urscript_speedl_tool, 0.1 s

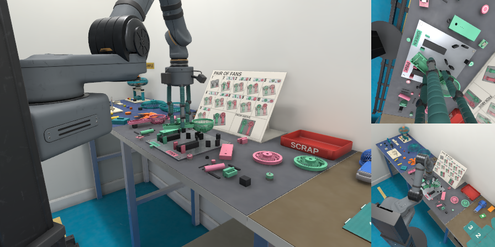R -26 227 859, -1 100 -2, -22 1 98, 51. Base. Camera 319, -1 26 96, 100 3 0

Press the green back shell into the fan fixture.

speedl(in_tool([0.033, 0.162, 0.025, -0.05, -0.02, -1.00]), a=5)
rq_move(159)
set_base([0.000, 0.000, 0.00])
